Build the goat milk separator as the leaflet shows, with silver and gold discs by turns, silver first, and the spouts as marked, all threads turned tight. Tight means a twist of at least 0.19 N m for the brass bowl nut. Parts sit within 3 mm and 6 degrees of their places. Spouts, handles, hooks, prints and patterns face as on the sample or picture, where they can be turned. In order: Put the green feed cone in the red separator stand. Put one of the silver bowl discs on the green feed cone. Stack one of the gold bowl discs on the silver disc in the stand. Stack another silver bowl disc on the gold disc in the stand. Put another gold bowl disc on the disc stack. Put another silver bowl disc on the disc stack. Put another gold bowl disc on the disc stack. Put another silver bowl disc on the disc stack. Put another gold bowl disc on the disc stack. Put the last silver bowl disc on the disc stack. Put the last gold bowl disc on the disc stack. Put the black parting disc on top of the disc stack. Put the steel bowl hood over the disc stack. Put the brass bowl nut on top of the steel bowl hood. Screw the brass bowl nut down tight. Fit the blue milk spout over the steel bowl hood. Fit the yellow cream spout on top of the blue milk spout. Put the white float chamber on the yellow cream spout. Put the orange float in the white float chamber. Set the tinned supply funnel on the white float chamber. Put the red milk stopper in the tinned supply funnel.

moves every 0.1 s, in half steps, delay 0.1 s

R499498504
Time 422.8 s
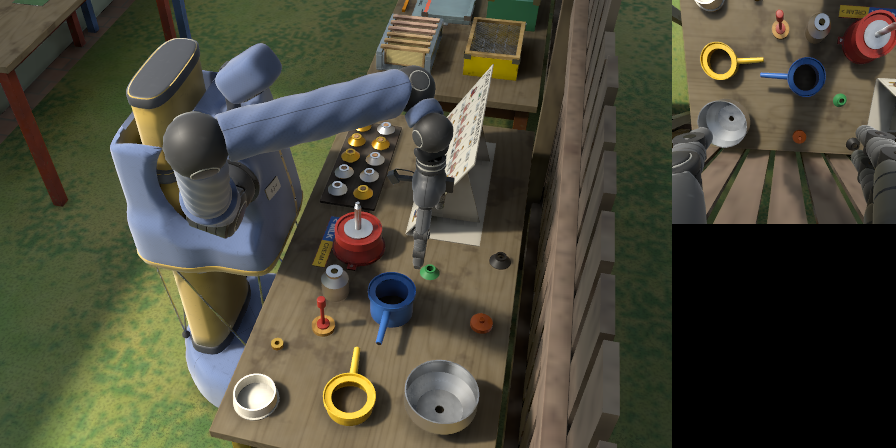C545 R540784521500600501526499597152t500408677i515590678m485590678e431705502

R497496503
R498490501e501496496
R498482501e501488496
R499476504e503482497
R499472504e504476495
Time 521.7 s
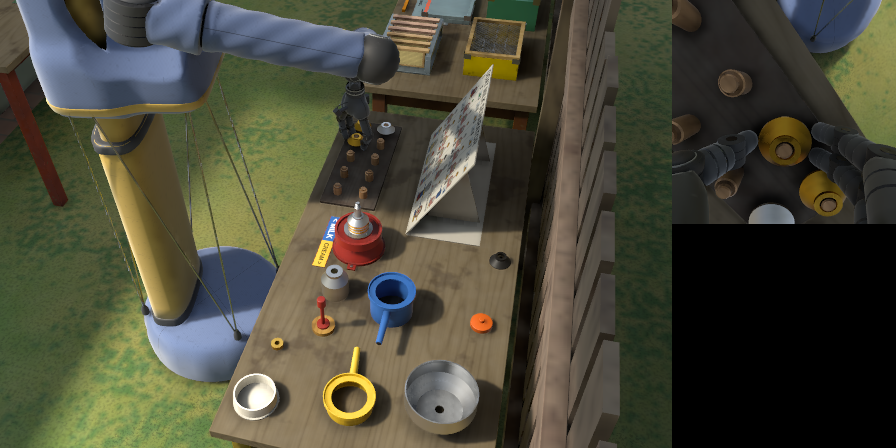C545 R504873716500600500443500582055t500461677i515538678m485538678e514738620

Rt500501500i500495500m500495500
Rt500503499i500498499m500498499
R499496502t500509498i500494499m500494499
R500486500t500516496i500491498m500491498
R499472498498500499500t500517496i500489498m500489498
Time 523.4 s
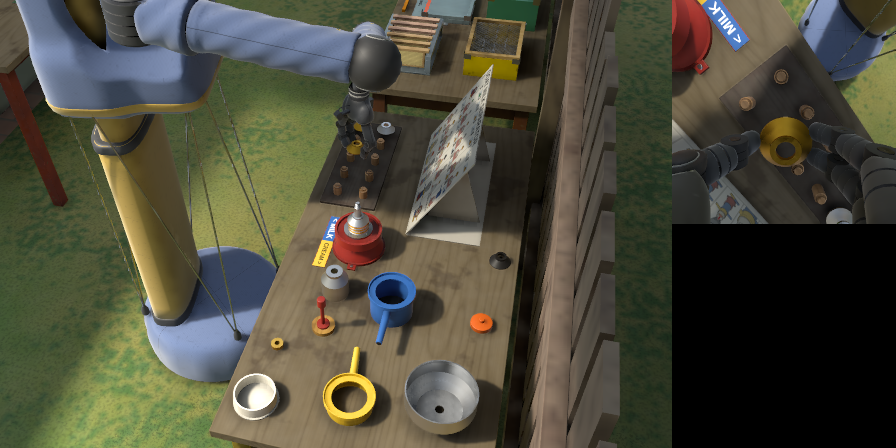C545 R504843665494600496443500582051t500463676i515536678m485537678e511711572

R500462394495500505500
R499466396
R499466396496500505500
R498468396496500505500e453464408
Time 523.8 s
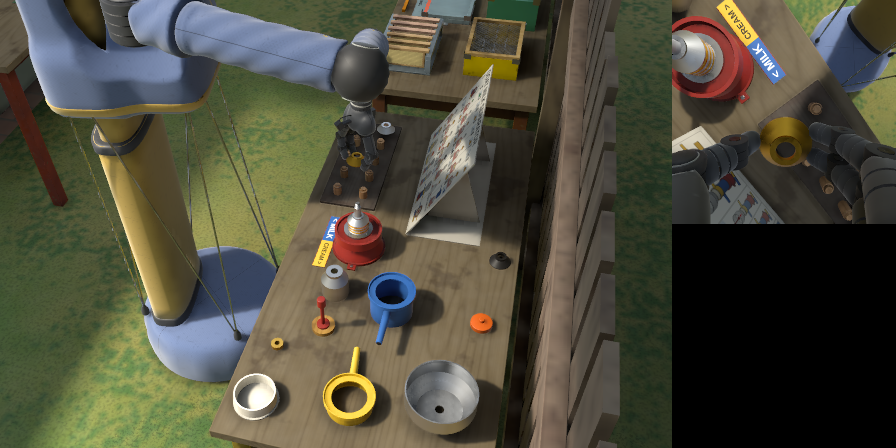C545 R504836643491599494443500582051t500463676i515536678m485537678e502704552

R498470394e448464411
R500472392495500503500e444468416
R499480392495500505500e442480418
R498490394e439488421
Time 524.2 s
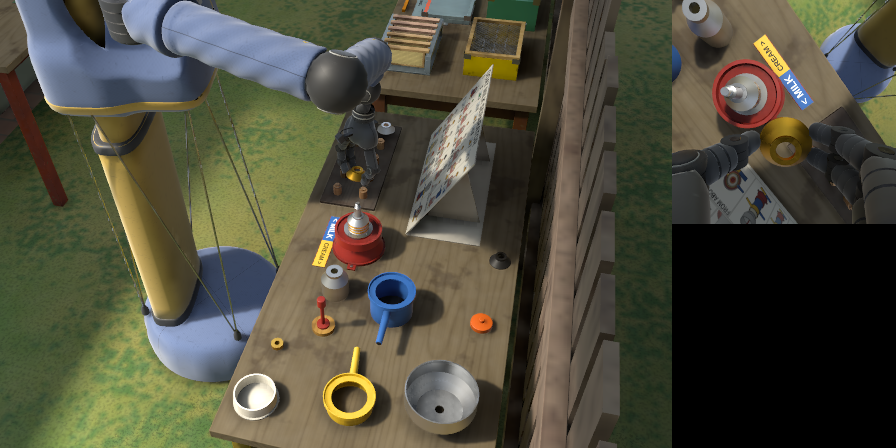C545 R504832620489599492443500582051t500463676i515536678m485537678e490697534

R501500407497500503500e447492436
R500522423497500503500e462510458
R499538452495500503500e482522476
R499540475e494528492
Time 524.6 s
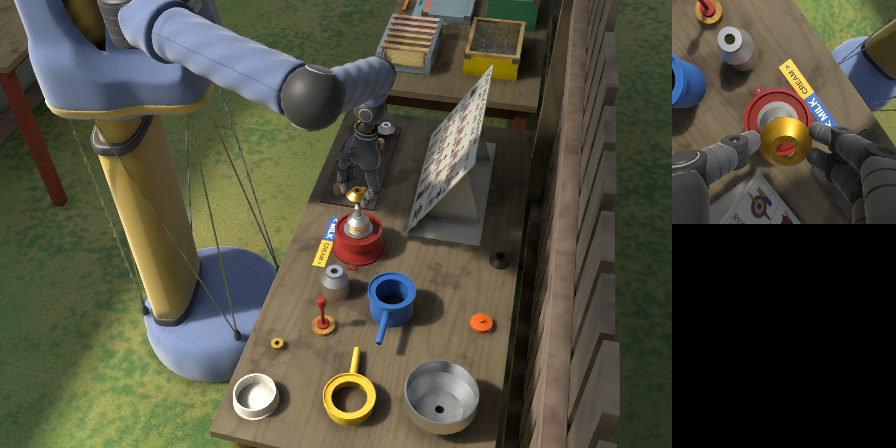C545 R504835603486599491443500582051t500463676i515536678m485537678e482698524

R498530491e501516498
R496522499e500516500
R497506503
hold
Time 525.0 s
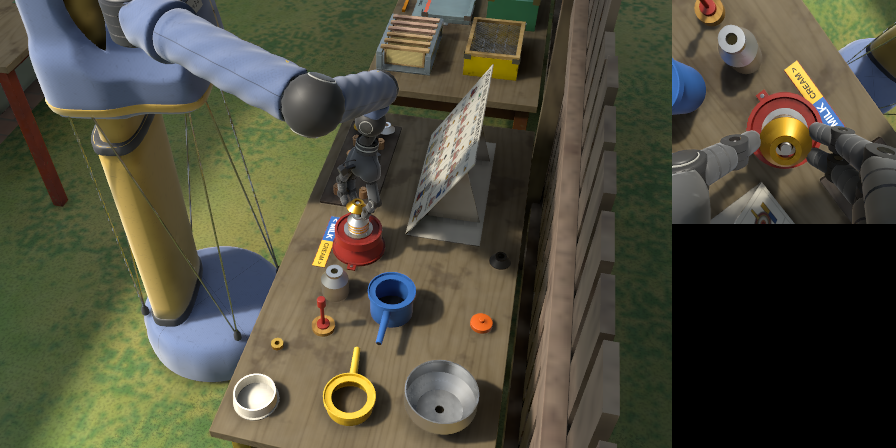C545 R504841602486598490443500582051t500463676i515536678m485537678e482700525

R499496502
hold
R499500502
R499508504
R499514504
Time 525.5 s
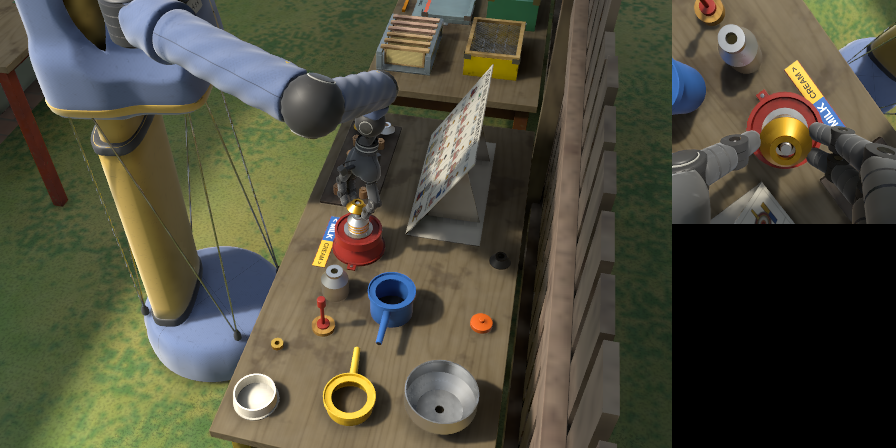C545 R504841602486599490443500582051t500463676i515536678m485537678e482701525

R499514504
R499508502
R496504499
R492502498
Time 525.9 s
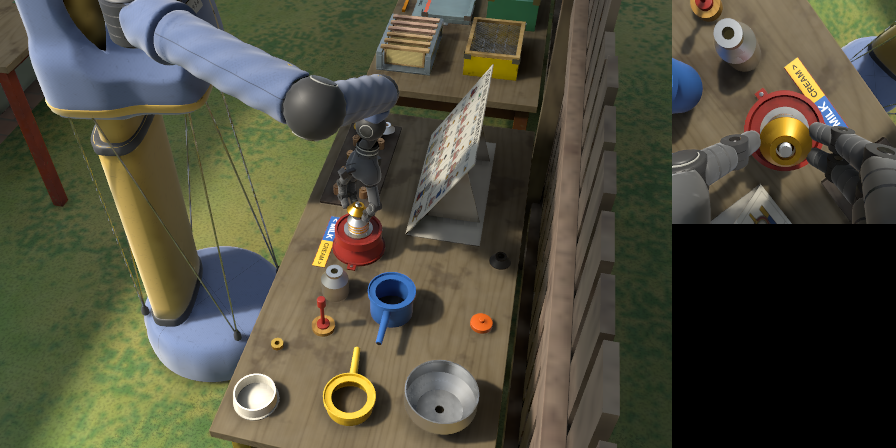C545 R504844602486599490443500582051t500463676i515536678m485537678e483703525

R492502498
R496504501
R498510501503500497500
R499516502507500489500
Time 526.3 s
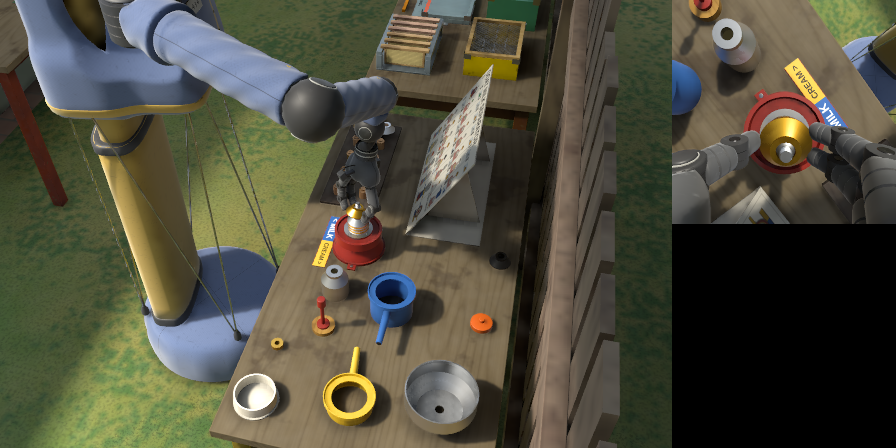C545 R503845601486599490443500582051t500463676i515536678m485537678e482704525

R499520502514500481500
R499520504517500478500
R498518501513500483500
R499512502
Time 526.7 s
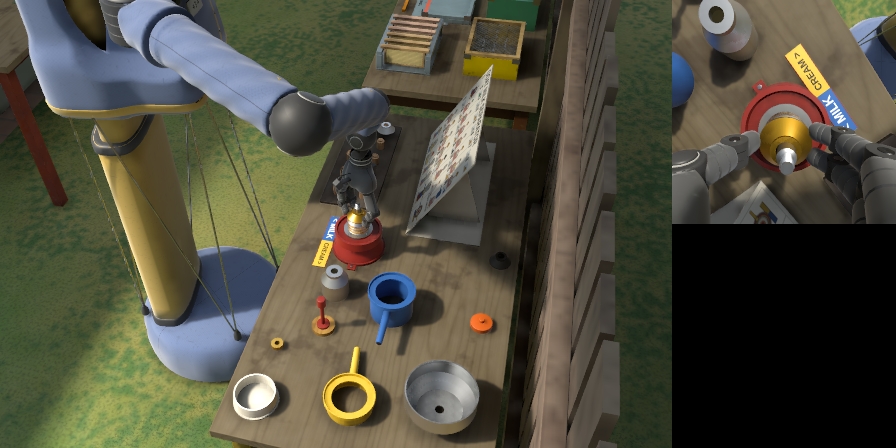C545 R504850602498600499443500582051t500463676i515536678m485537678e473709516

hold
hold
hold
hold
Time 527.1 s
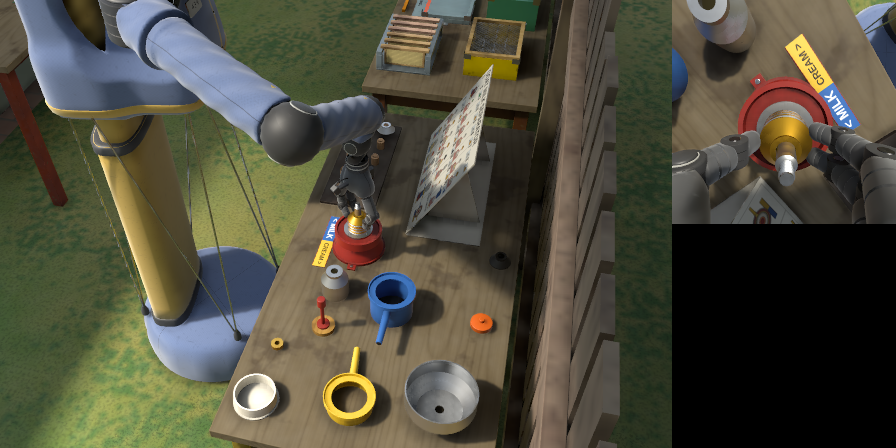C545 R504851602500600500443500582051t500463676i515536678m485537678e472709515

R498498501t500508498i500494499m500494499
Rt500499500i500500501m500499500
Rt500498500i500502500m500501500
R499494504t500497500i500503500m500503500
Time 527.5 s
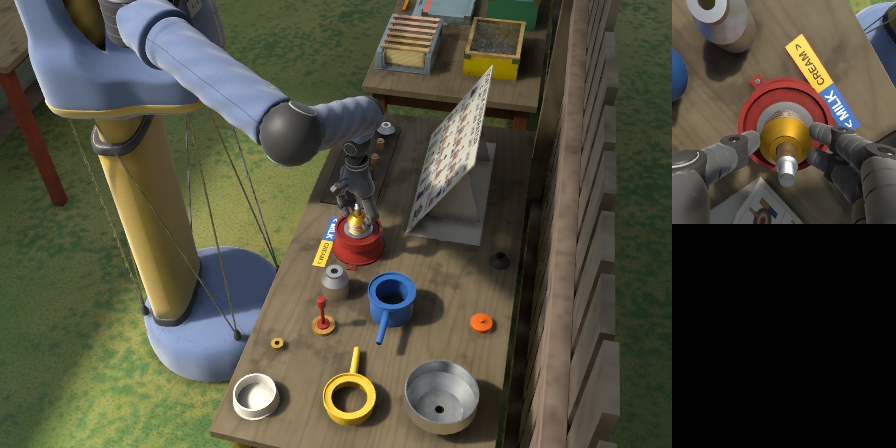C545 R504851602500600500443500582053t500462676i515537678m485537678e472709515

R502482509t500497500i500504500m500504500e503488503
R506472516500502500500t500492500i500508500m500508500
R517468536t500488500i500512500m500512500
R528472557498502499500m500510500
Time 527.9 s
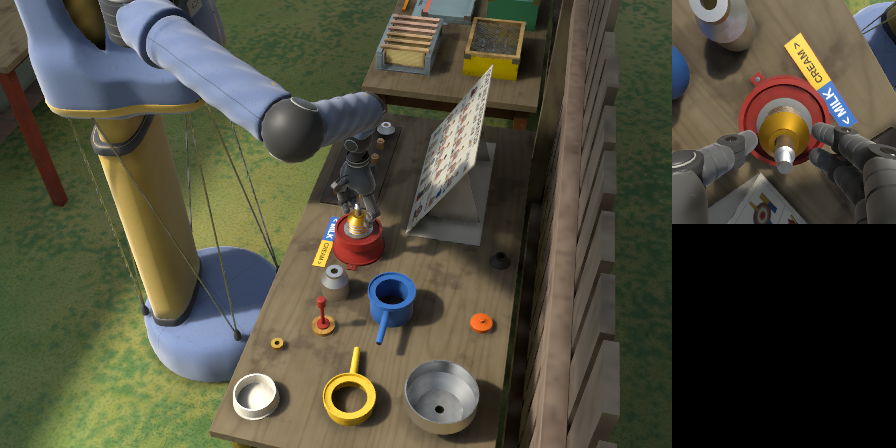C545 R505848604500600500443500582064t500456677i515543678m485543678e475707517

R540482581498504499500e564496563
R546496596e572504578
R547506602500504500500e571514588
R542508605500504500500
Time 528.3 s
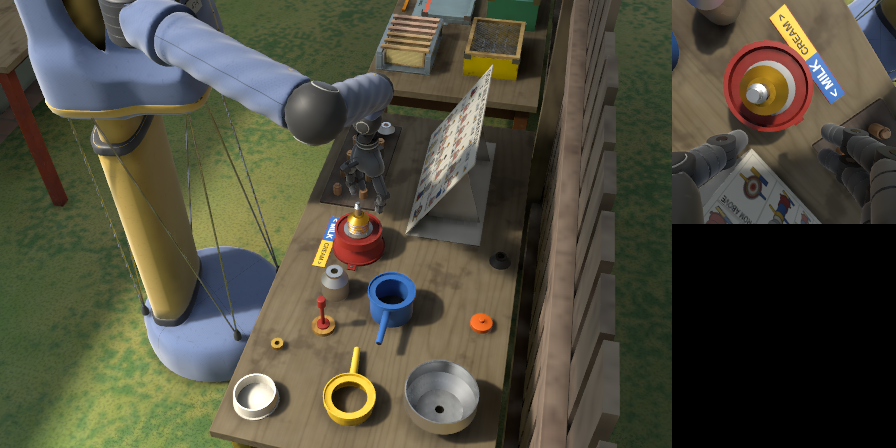C545 R514846620500600500445500584080t500448676i515551678m485551678e489707533

R533510607500504500500
R527510607501504498500
R522510610501504498500e552520591
R520510609501504498500
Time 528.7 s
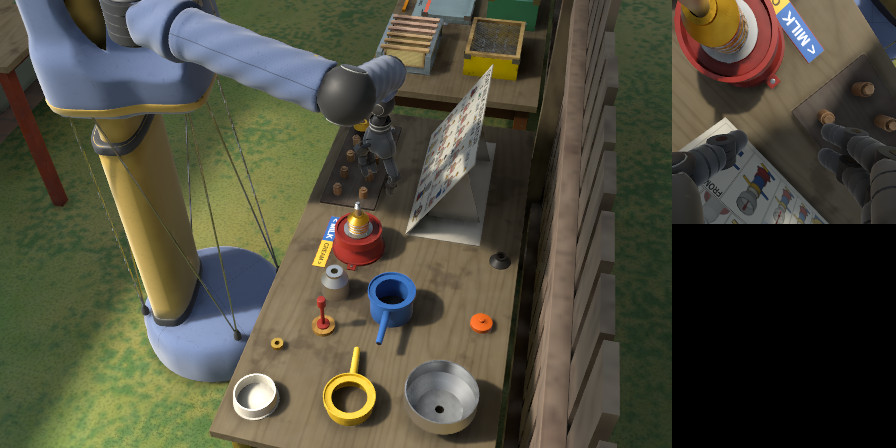C545 R521848642500600500448500585080t500448676i515551678m485551678e502712553

R517510612501504498500
R512512613500504500500
R509510612500504500500e535524599
R509510610501504498500e530520595
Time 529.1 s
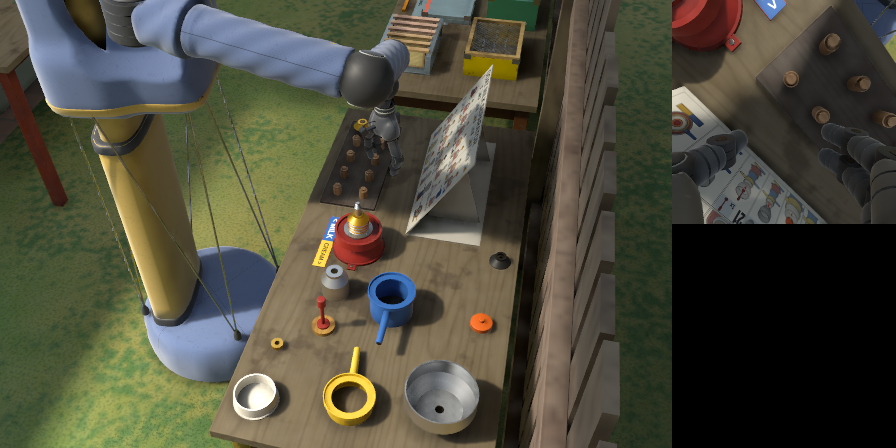C545 R525851665499600499450500587080t500448676i515551678m485551678e511717574

R507510612501504498500e525522596
R504512613501504498500e521526597
R504512613501504498500e517526598
R504512613501504498500e512526599
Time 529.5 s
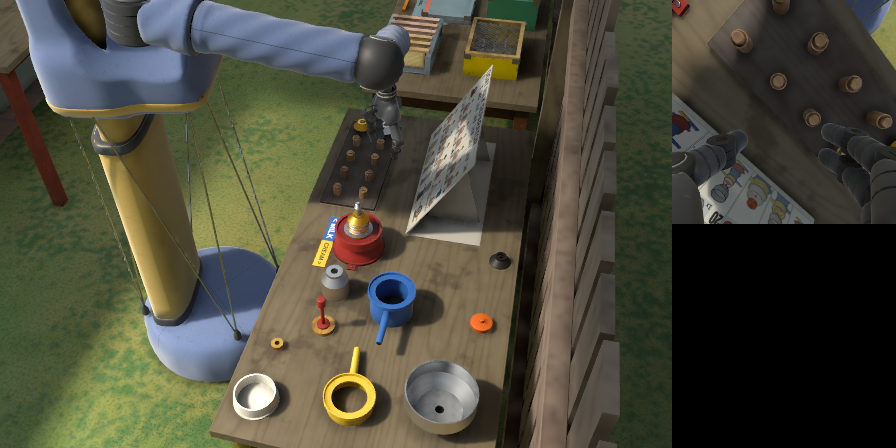C545 R527854688500600499453500588080t500448676i515551678m485551678e516722595

R505514611500504500500e509526604
R503516611500504500500e504528601
R503518609501504498500e499528601
R504520607501504498500e494528596
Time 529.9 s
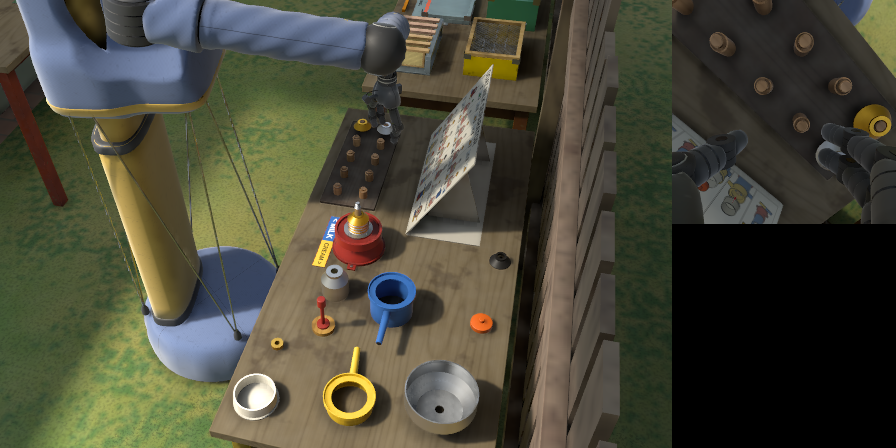C545 R528857708499600499455500590081t500448676i515551678m485551678e517725612

R502526590501504498500e491530585
R501528571e490528568
R500522544501502498500
R500516523
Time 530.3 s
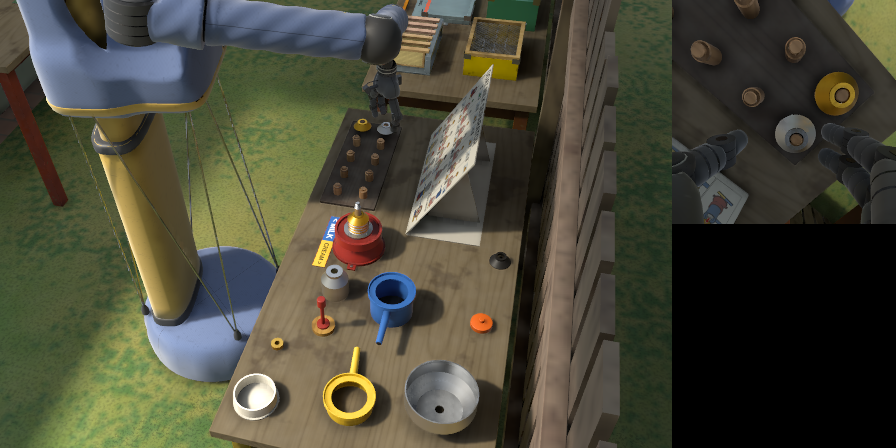C545 R529863729500600499458500591081t500448676i515551678m485551678e515732633

R500506508
hold
hold
R498498499
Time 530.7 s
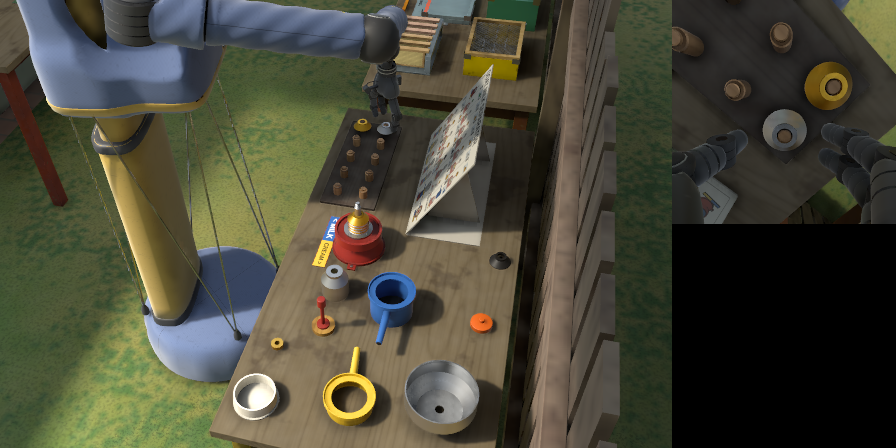C545 R529865730500600499458500591081t500448676i515551678m485551678e515733634

hold
hold
R498498499
hold
hold
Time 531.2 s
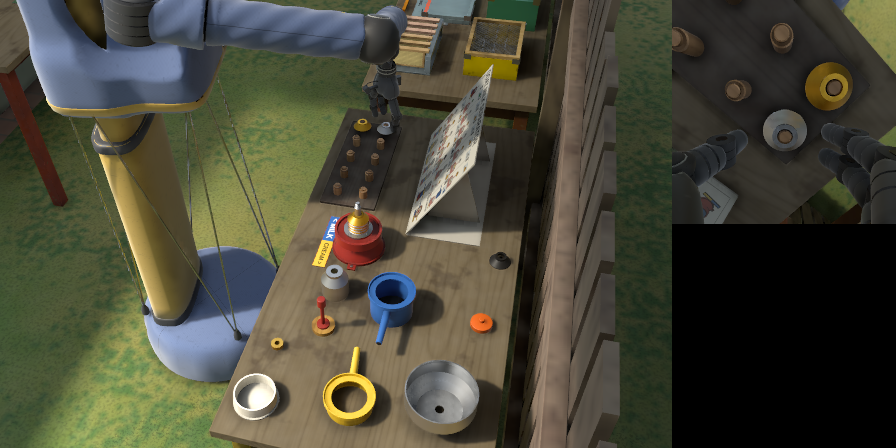C545 R529865730500600500458500591081t500448676i515551678m485551678e515733634

hold
R498510499t500505500i500495500m500495500
R498522499
R498530501t500505500i500495500m500495500
R498530501t500505500i500495500m500495500
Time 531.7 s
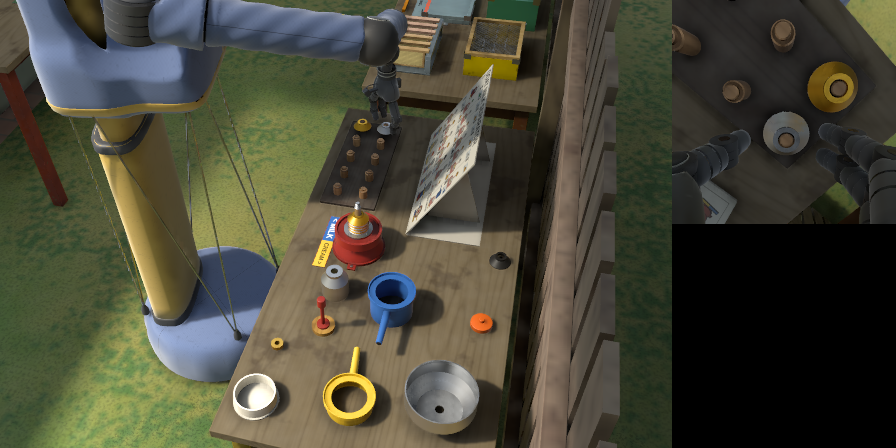C545 R529869730500600500458500591072t500452676i515547678m485547678e514736634

R498526501t500505500i500495500m500495500
R498518499t500505500i500495500m500495500
R498508501t500505500i500495500m500495500
Rt500505500i500495500m500495500
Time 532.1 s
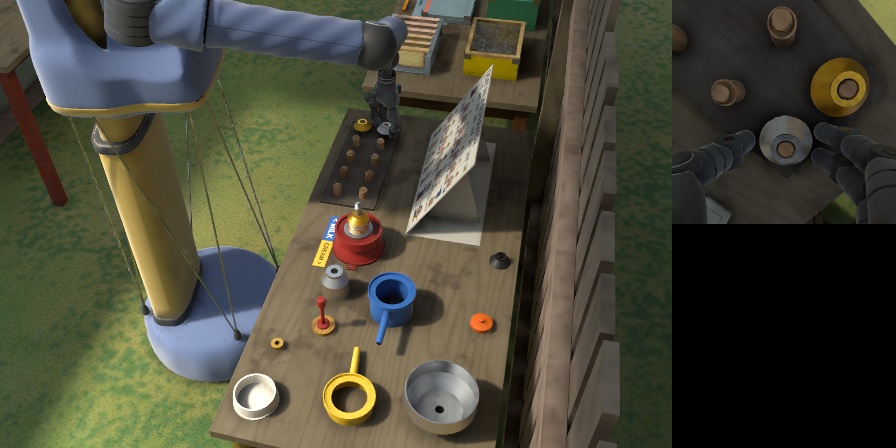C545 R529873730500600500458500591061t500458677i515541678m485541678e513739635

Rt500505500i500495500m500495500
Rt500505500i500495500m500495500
Rt500501500i500495500m500495500
Rt500503500i500498500m500498500
R498496499t500509498i500494499m500495499
R498484499t500515496i500491498m500491498
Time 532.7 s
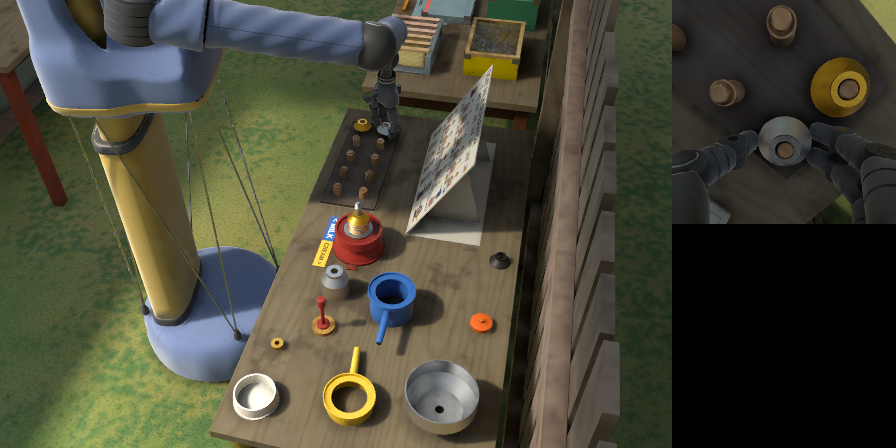C545 R529873730500600500458500591054t500461677i515537678m485537678e513739635

R497470497t500516496i500489498m500490498
R495454480t500516496i500487497m500488497
R491444458499500502500e513462452
R487440432499500504500e515456431
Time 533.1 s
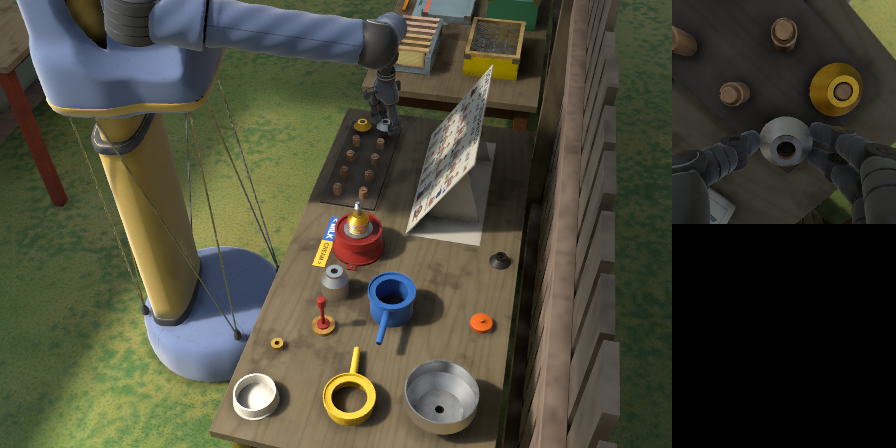C545 R529867727500600500458501591051t500463676i515537678m485536678e515733629

R482442414498500506500e512456412
R480448399
R479454397498500506500
R477458394496500505500
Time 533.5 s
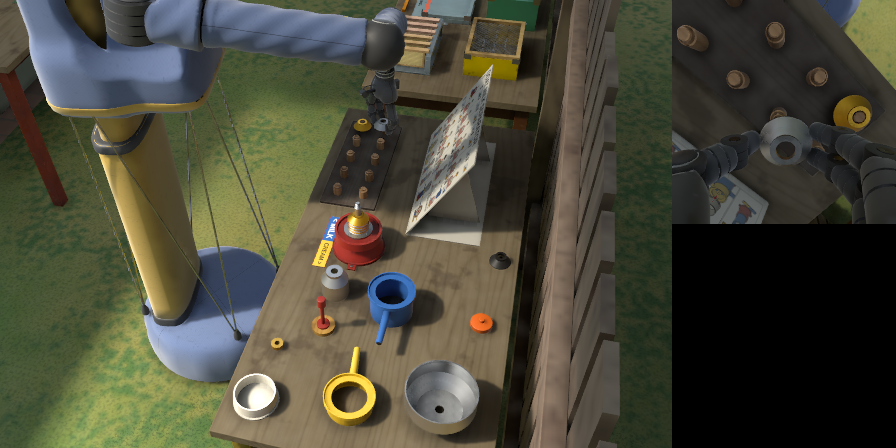C545 R525855709498600499458500591051t500463676i515537678m485536678e517725609

R480460393496500505500e493468403
R480462393496500505500e490466402
R479464395496502505500e485468403
R477466394496502505500e480468399
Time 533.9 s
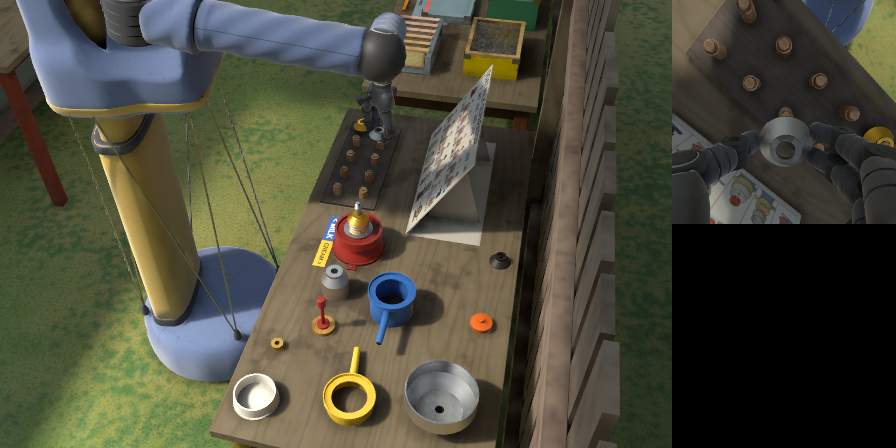C545 R521848689496600498458500591051t500463676i515537678m485536678e516719593

R478466392496500505500
R478466390496500505500
R480466393496500505500
R478468392496500505500e462468403
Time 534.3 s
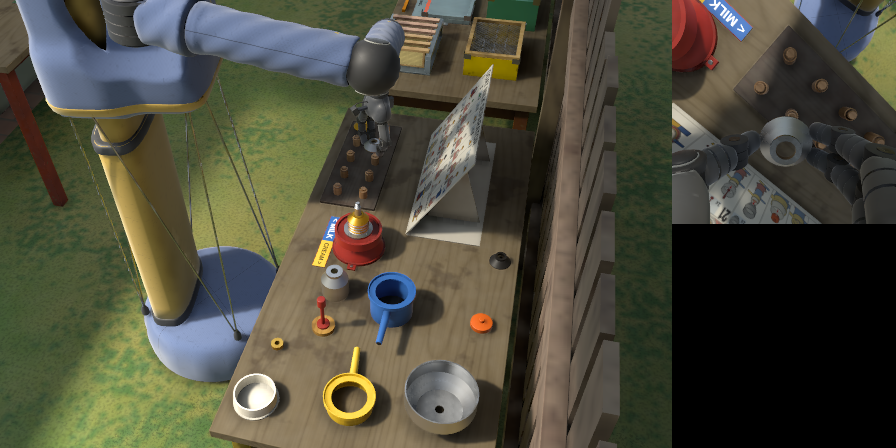C545 R516841664493600497459500591051t500463676i515537678m485536678e508711566

R477470394496500505500
R478470392496500505500
R478472392496500505500e455454415
R478474390496500505500e455432421
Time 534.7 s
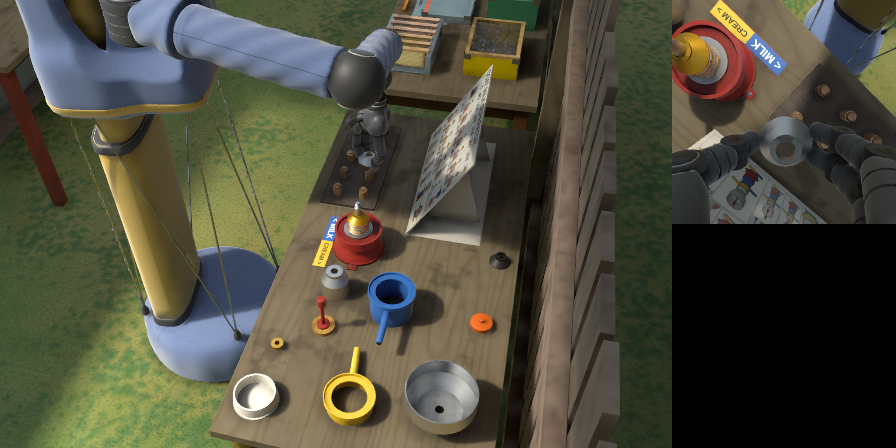C545 R512835644490599496459500591051t500463676i515537678m485536678e501707551

R478476392496500505500e450444424
R478482392e440472417
R477492394498500506500e435490414
R481506403e442498430
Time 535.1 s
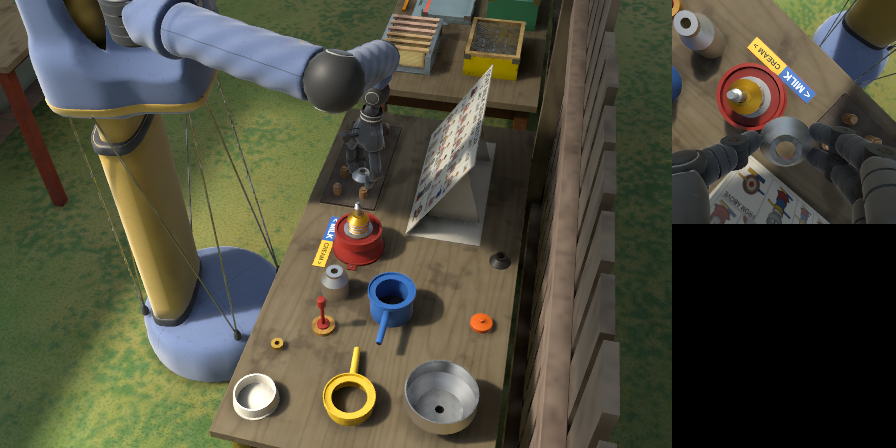C545 R507831617487599494459500591051t500463676i515537678m485536678e487696530

R484520421497500503500
R487536449
R493542473498500501500
R496532491
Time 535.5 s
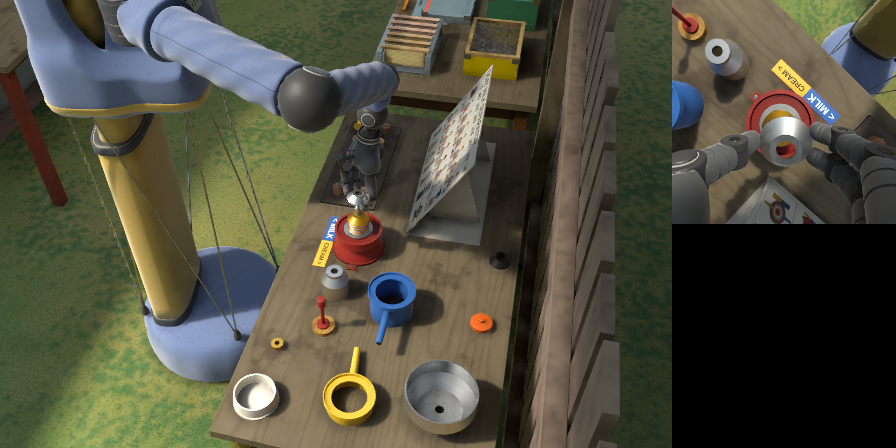C545 R504837602485599494459499591051t500463676i515537678m485536678e481699523

R497520497
R498506501e494524492
hold
R498498501
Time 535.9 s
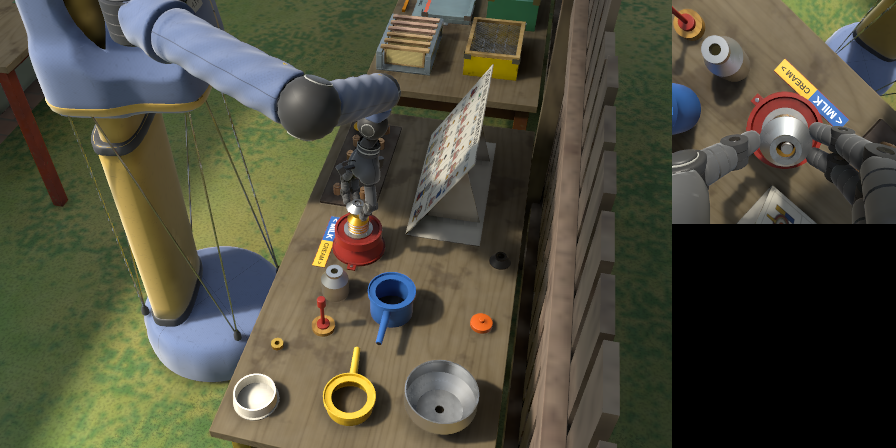C545 R504841602484599493459500591051t500463676i515537678m485536678e480703522

hold
hold
hold
R499496504
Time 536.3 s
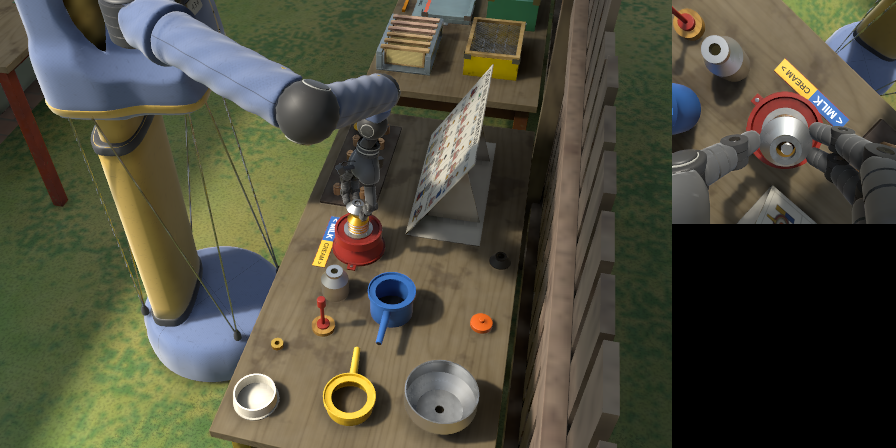C545 R504841601484599493459500591051t500463676i515537678m485536678e480702522

R498496506
hold
hold
hold
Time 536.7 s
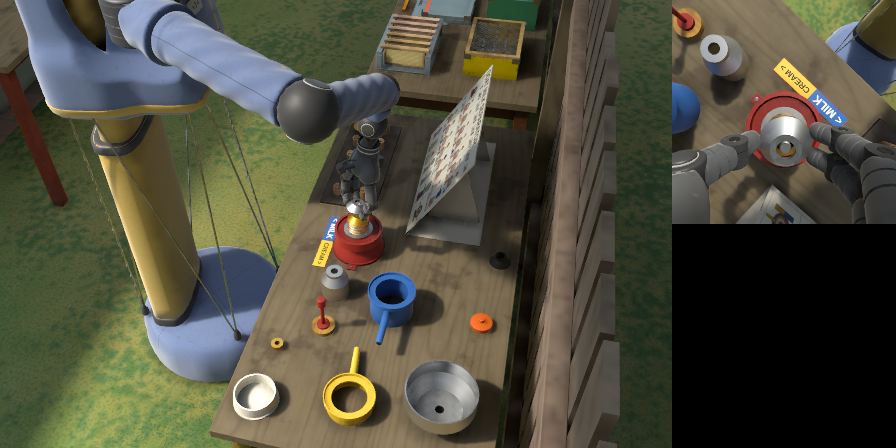C545 R504841602484599493459500591051t500463676i515537678m485536678e480702522

R499506502
R499514502
R498514501
R498508501
R494504500
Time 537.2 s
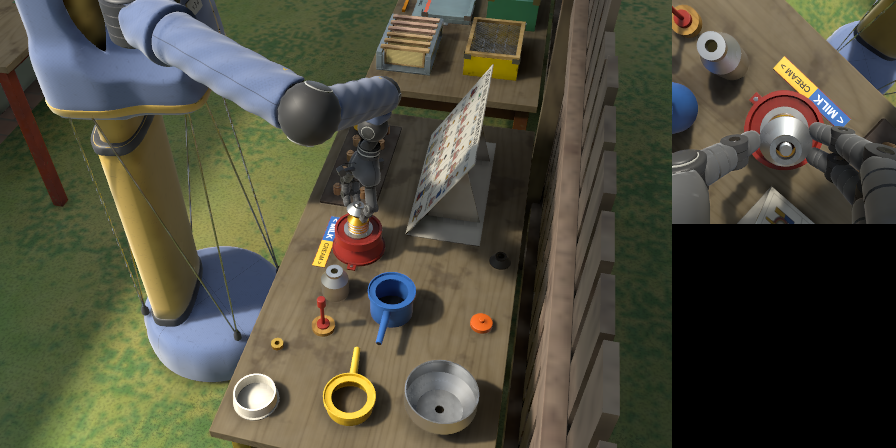C545 R504843602484599493459500591051t500463676i515537678m485536678e480704523

R492502500
R494500500
R496504501
R498510501502500494500
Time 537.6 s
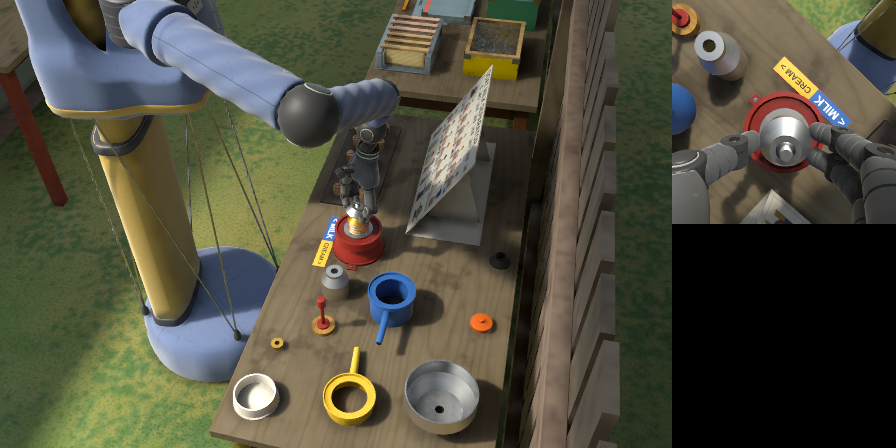C545 R503844602484599493459500591051t500463676i515536678m485536678e480705523

R498514501505500489500
R498516501510500480500
R499516502511500474500
R498512501507500481500
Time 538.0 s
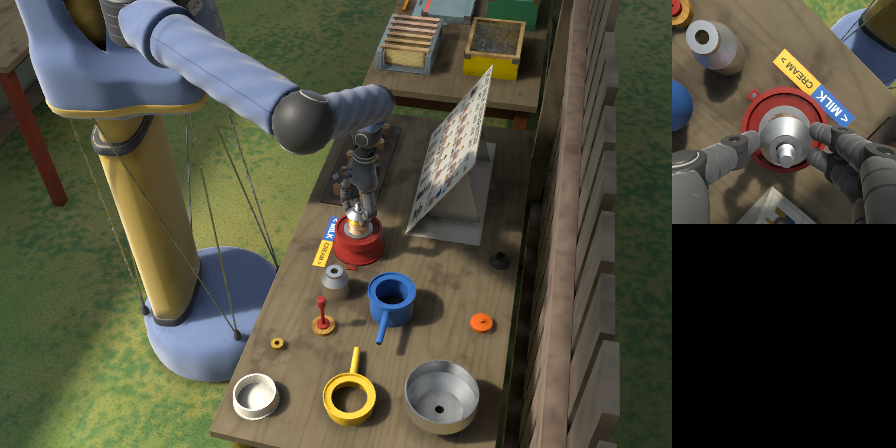C545 R504848602494600498459500591051t500463676i515536678m485536678e473709516

R499508502
hold
hold
hold
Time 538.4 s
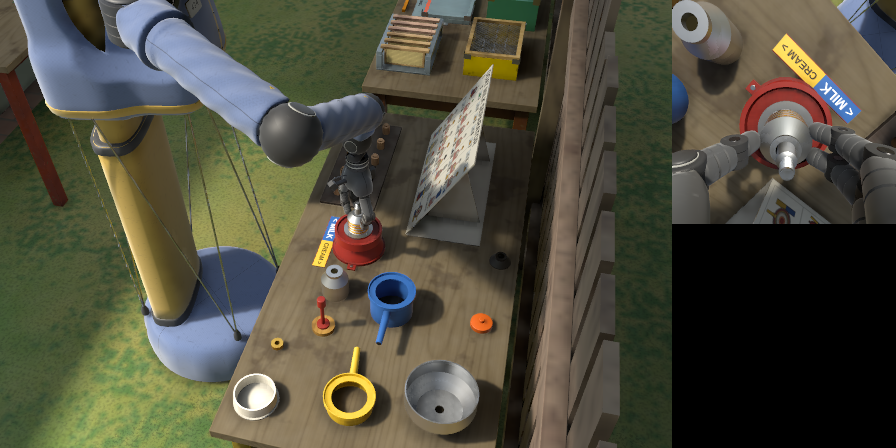C545 R504850602500600500459500591051t500463676i515536678m485536678e472710515

hold
hold
hold
hold
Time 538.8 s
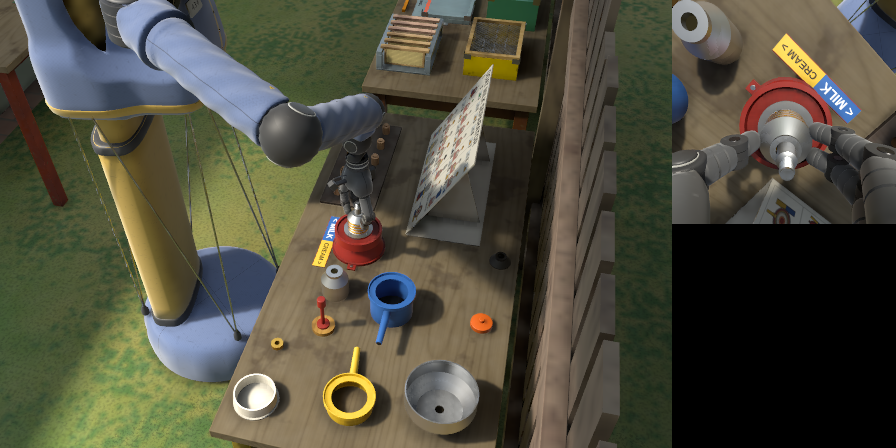C545 R504850602500600500459500591051t500463676i515536678m485536678e472710515

R497496503
hold
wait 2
R498498501t500508499i500494499m500494499
Rt500499500i500499500m500499500
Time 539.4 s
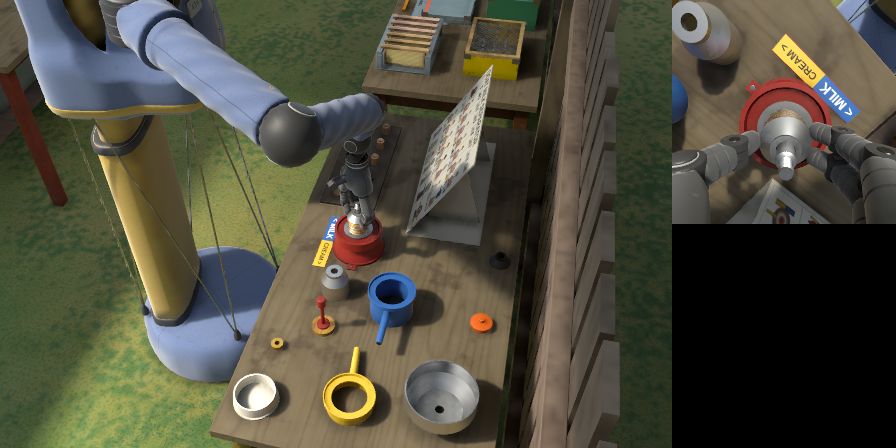C545 R504850602500600500459500591051t500463676i515536678m485536678e472710515

Rt500499500i500502500m500502500
R499492502t500498500i500503500m500503500
R499480504t500497500i500504500m500504500
R500466508t500492500i500508500m500508500e498476493
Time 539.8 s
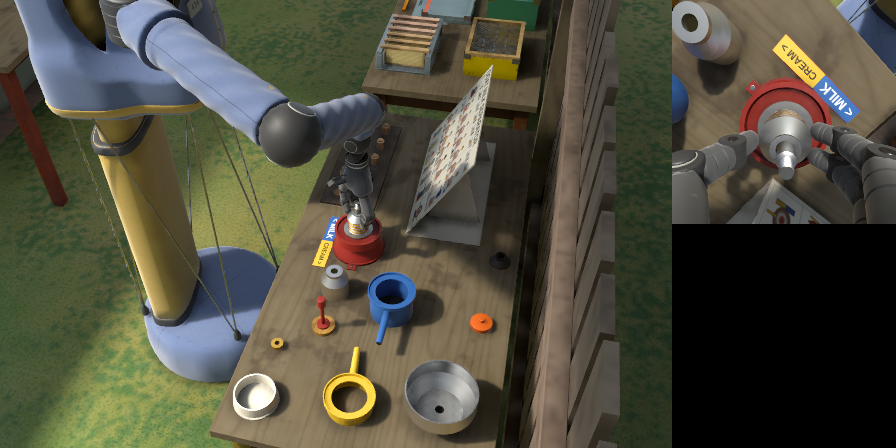C545 R504848602500600500459500591057t500460677i515539678m485539678e471709514

R506452524t500487500i500512500m500512500
R515444544
R522454570500500500500
R530472587e560490560
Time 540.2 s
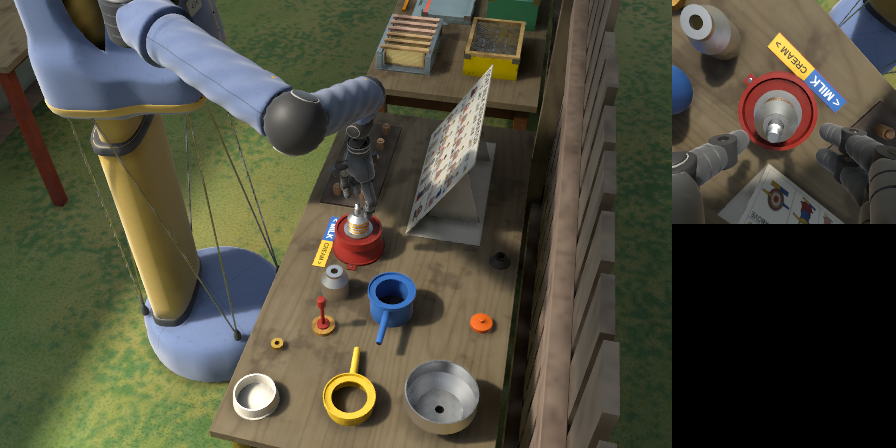C545 R507839610500600500459500591080t500448677i515550678m485550678e477704519

R531492600e571502575
R529504605e571510582
R522514608e567522587
R518514607e561524587
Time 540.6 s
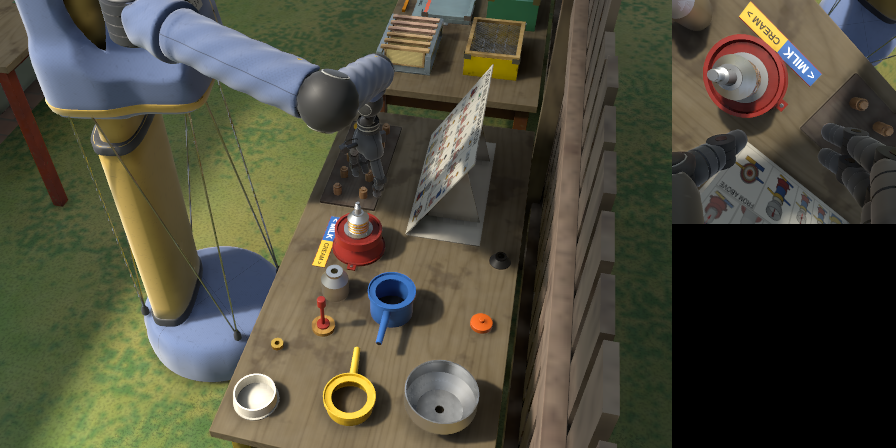C545 R513839631500600500459500591081t500447677i515551678m485551678e493705537

R510518608e556532590
R506514607e550526588
R501516610e547526592
R499518610e542532595
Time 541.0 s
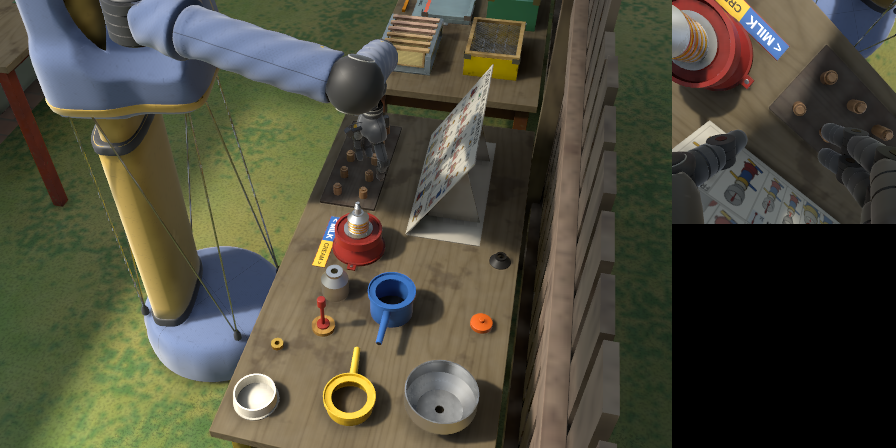C545 R515843650500600500459500591081t500447677i515551678m485551678e502709553

R497518611e538534595
R497516609e533530592
R491518608e529528597
R489518607e525526596
